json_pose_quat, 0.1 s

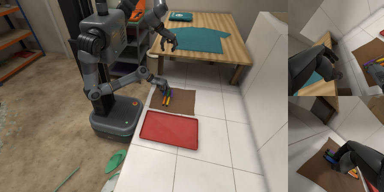R 438 -14 22, 34 -1 -94, 94 2 34, 10, tips 16 33 124, 25 60 125, 6 59 124, -14 43 56. L 427 76 300, 0 9 -100, -98 -20 -2, 42, tips 17 -18 124, 26 -76 125, 6 -76 124, -13 -40 67. Base. Camera 539 -857 770, -21 69 -69, 96 27 -2
{"right": {"position": [0.438, -0.014, 0.022], "rotation": [0.128, 0.692, 0.701, 0.117], "gripper": 0.010, "thumb": [0.016, 0.033, 0.124], "index": [0.025, 0.060, 0.125], "middle": [0.006, 0.059, 0.124], "ring": [-0.014, 0.043, 0.056]}, "left": {"position": [0.427, 0.076, 0.300], "rotation": [0.036, -0.773, 0.633, 0.029], "gripper": 0.042, "thumb": [0.017, -0.018, 0.124], "index": [0.026, -0.076, 0.125], "middle": [0.006, -0.076, 0.124], "ring": [-0.013, -0.040, 0.067]}, "base": [0.000, 0.000, 0.000]}

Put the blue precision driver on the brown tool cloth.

{"right": {"position": [0.440, -0.014, 0.021], "rotation": [0.127, 0.692, 0.701, 0.116], "gripper": 0.001, "thumb": [0.018, 0.048, 0.119], "index": [0.024, 0.053, 0.122], "middle": [0.006, 0.052, 0.121], "ring": [-0.014, 0.043, 0.057]}, "left": {"position": [0.428, 0.076, 0.300], "middle": [0.006, -0.077, 0.124]}}
